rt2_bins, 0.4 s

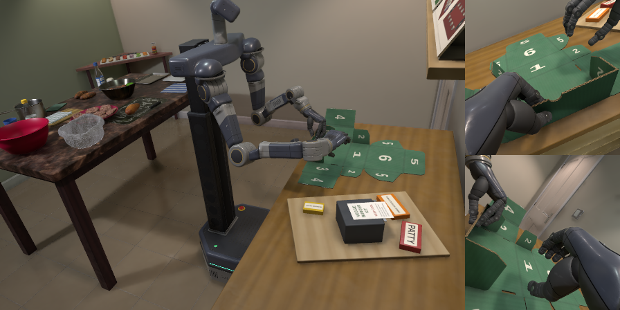R 571 -127 93, 16 59 -79, 22 76 61, 49, tips 15 15 125, 21 79 125, 4 79 125, -12 80 122, -27 82 109. L 454 23 51, 7 -38 -92, -99 4 -10, 0, tips 16 -40 124, 22 -51 126, 4 -51 124, -13 -50 121, -28 -49 109. Base. Camera 780 -1333 752, -44 76 -48, 89 44 -11

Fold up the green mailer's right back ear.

0 173 92 115 116 132 104 123 128 128 128 128 128 128 128 128 128 128 128 128 128 128 128 128 128 149 128 128 128 255 128 128 128 128 128 128 128 128 128 128 128 128 128 128 128 128 128 128
